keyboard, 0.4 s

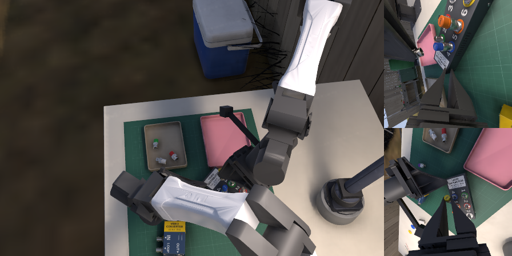R 69 801 424, -41 90 -12, 65 38 66, 13. L 23 864 417, 36 63 69, -29 78 -56, 12. Camera 1719, 0 83 56, 100 0 0

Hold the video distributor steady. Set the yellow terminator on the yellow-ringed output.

R> d52 f4 s59 i26 q17 j1 x10 L> x1
